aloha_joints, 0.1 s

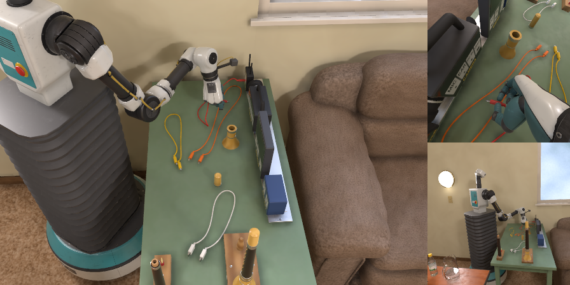R joints 17 14 84 -5 -104 153, 451 -402 804, 49 -3 -87, -78 -46 -43, 0, tips 17 34 107, 19 55 108, 7 45 63, -10 43 56, -22 42 51. Torso joints 380. Base. Camera -580 -967 1922, 56 33 -76, 52 -86 1
[0.297, 0.238, 1.473, -0.087, -1.812, 2.666, 0.00, 0.017, 0.034, 0.107, 0.019, 0.055, 0.108, 0.007, 0.045, 0.063, -0.010, 0.043, 0.056, -0.022, 0.042, 0.051, 0.380, 0.000, 0.000, 0.000]

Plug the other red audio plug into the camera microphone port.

[0.351, 0.266, 1.391, -0.055, -1.797, 2.684, 0.00, 0.018, 0.040, 0.104, 0.020, 0.049, 0.105, 0.007, 0.045, 0.063, -0.010, 0.043, 0.056, -0.022, 0.042, 0.051, 0.380, 0.000, 0.000, 0.000]
